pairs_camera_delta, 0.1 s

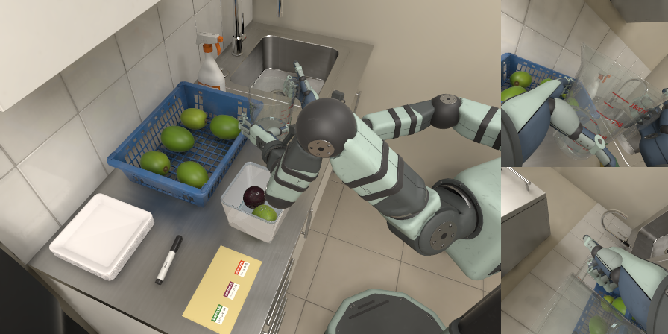R 73 -223 927, -95 -23 -20, 4 -75 66, 0, tips 55 80 67, 19 36 51, 4 37 47, -10 36 43. L 52 -126 932, 36 -60 72, 93 25 -26, 81, tips 12 31 89, 18 -110 90, 3 -111 91, -11 -111 88. Camera 842, -1 -67 -74

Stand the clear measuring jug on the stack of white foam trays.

R: position x=+0 y=+0 z=+0 rotation rx=-0.2 ry=-0.1 rz=+0.1 thumb thumb_x=-1 thumb_y=+0 thumb_z=+0 index index_x=+0 index_y=+1 index_z=-2 middle middle_x=+0 middle_y=+2 middle_z=-2 ring ring_x=+0 ring_y=+1 ring_z=-2 | L: position x=+0 y=+0 z=+0 thumb thumb_x=+0 thumb_y=-3 thumb_z=+4 index index_x=+0 index_y=+4 index_z=+4 middle middle_x=+0 middle_y=+3 middle_z=+3 ring ring_x=+0 ring_y=+4 ring_z=+4
